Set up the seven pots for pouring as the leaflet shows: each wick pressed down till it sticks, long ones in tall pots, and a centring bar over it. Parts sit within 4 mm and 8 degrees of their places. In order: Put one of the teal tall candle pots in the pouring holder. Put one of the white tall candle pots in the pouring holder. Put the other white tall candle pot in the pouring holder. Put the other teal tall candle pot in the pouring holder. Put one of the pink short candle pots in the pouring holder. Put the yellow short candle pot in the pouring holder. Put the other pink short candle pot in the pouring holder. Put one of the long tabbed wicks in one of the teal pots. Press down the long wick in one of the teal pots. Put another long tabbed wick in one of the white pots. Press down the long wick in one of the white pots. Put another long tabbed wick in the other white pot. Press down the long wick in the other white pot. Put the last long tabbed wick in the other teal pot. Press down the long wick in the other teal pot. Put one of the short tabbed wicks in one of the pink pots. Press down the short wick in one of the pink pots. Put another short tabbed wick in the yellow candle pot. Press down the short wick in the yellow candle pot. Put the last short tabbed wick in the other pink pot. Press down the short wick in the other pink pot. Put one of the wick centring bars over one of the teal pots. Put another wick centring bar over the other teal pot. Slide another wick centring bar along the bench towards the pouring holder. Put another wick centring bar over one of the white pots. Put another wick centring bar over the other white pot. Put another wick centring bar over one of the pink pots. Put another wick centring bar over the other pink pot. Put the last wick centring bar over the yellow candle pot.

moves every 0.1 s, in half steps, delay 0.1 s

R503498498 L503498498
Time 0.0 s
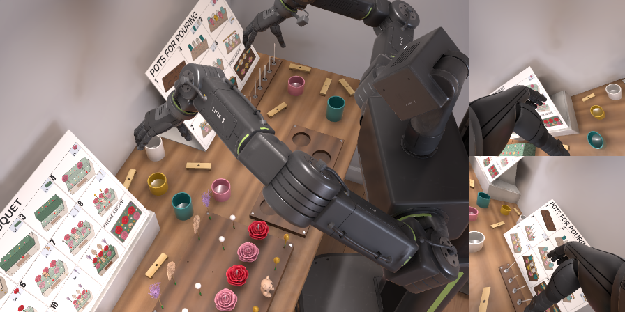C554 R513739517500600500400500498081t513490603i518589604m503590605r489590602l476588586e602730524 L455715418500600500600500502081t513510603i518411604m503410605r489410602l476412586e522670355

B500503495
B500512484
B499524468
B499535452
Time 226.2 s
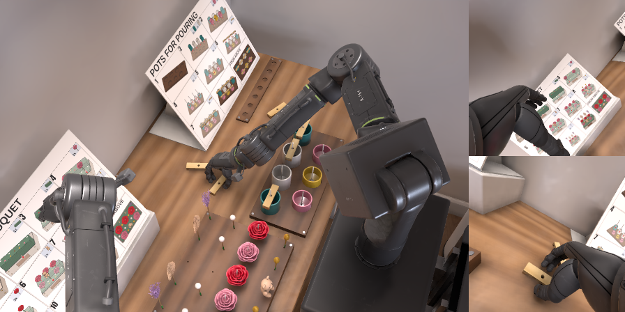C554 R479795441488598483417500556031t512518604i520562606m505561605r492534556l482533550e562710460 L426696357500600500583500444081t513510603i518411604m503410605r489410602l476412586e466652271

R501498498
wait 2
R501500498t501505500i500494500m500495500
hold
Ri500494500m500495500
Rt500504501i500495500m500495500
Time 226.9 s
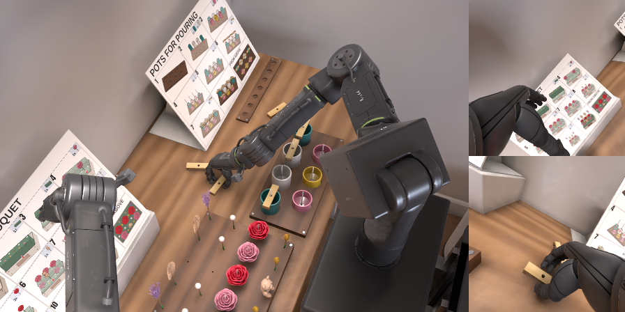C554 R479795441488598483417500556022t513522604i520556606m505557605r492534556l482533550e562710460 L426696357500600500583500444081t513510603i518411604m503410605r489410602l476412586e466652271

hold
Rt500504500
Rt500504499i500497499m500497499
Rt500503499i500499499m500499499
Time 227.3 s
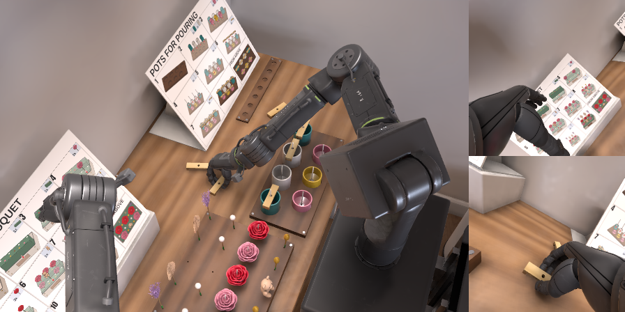C554 R479795441488598483417500556016t513524605i520553606m505553606r492534556l482533550e562710460 L426696357500600500583500444081t513510603i518411604m503410605r489410602l476412586e466652271

R503488499m501499500
R510474498500498500500t500503500
R532456498500496500500t500503499
R560446496500492500500t500507498i499497499m500497498r500500499l500500499
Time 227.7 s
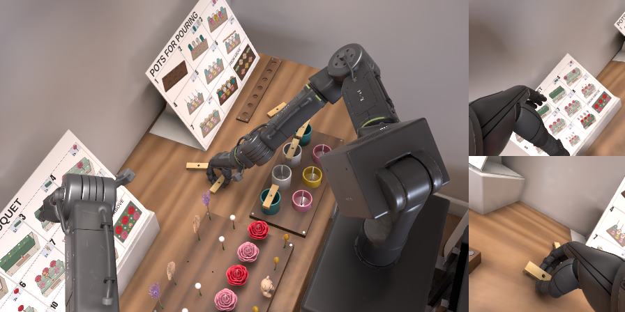C554 R480793441488598483417500556016t513525605i520553605m506554606r492534556l482533550e565709461 L426696357500600500583500444081t513510603i518411604m503410605r489410602l476412586e466652271

R583436494500490500500t501511497i499495499m499494497r500500497l500500498
R598434495501488498500t501510497
R606432494501486498500t501512497i499494499m499494498l501500498
R607432495501486498500i499494498r500500498l501500498
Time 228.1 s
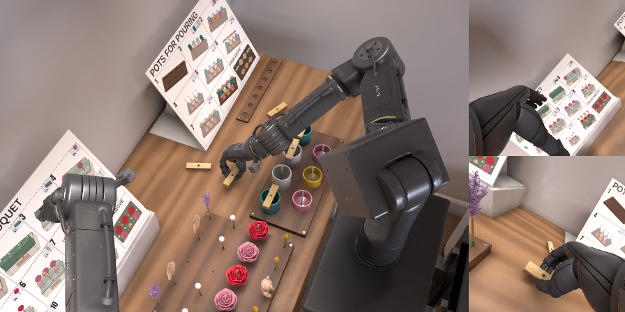C554 R493782441489598483414499551014t513526604i520553605m505553605r492534553l482533548e584704459 L426695357500600500583500444081t513510603i518411604m503410605r489410602l476412586e466652271

R606432493501486498500r500500498
R606434493501486498500t501510497i499495498m500495498r500500498l500500498
R604442494500486500500t501508498i500497499m500497499r500500498l500500498e632492423
R594456495500486500500t500507498r500500498e613488425
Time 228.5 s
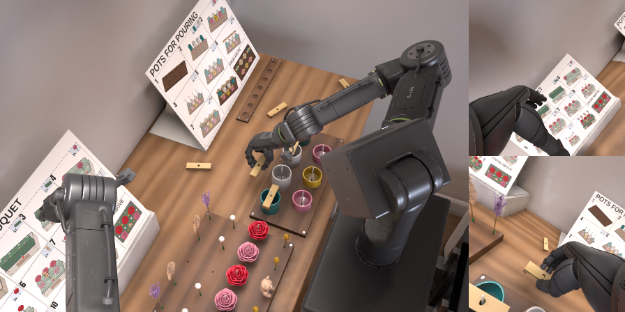C554 R511771440491598483410500544014t513526605i520552605m505552605r492534551l483533546e608702449 L426695357500600500583500444081t513510603i518411604m503410605r489410602l476412586e466652271

R567482495t500506498l500501499e570494445
R538506496r499501499
R514516498m500497499
Rt501508498l500501499
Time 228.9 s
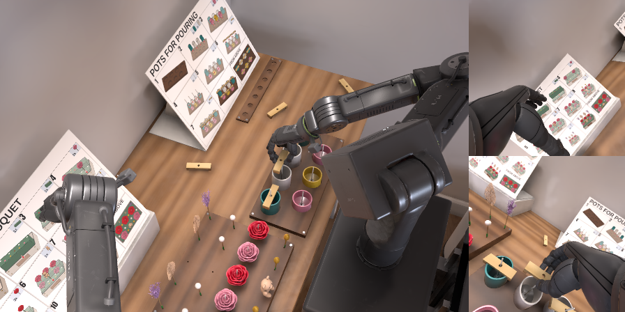C554 R521768440492598483408499539014t513526604i520553605m505553605r492534549l482533545e617702442 L426695357500600500583500444081t513510603i518411604m503410605r489410602l476412586e466652271

R503504499t501510497i499495499m500495498r500501499
Rt501511497
Rr500501499l500501499
Rr500501499
